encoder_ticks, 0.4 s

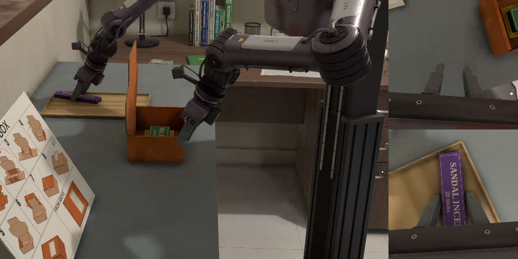R joints 64 58 -108 54 -27 -9 133, 553 -598 21, 38 -32 -87, -65 -76 0, 42. L joints 58 51 -85 119 -52 -34 97, 419 83 131, 32 -29 -90, -67 -74 0, 30. Torso joints 833. Base. Camera 887 1387 739, -33 -86 -39, -94 35 2
2781,2710,816,2658,1743,1941,3557,42,2707,2634,1076,3407,1459,1658,3156,30,833,0,0,2048

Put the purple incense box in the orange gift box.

2781,2709,816,2659,1743,1936,3556,36,2707,2634,1076,3407,1459,1658,3156,30,833,0,0,2048
